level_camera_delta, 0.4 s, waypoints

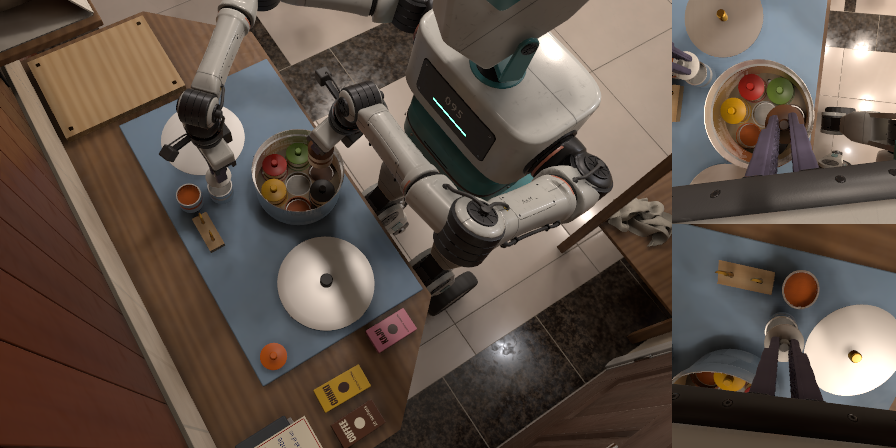R -191 1159 579, 1 100 1, -57 0 82, 14. L 33 1086 617, -23 95 21, 69 1 73, 14. Base. Camera 1259, 6 93 37, 100 -6 0

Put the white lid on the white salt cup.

R495500491499500501486 L506501509500503499486 B500500500
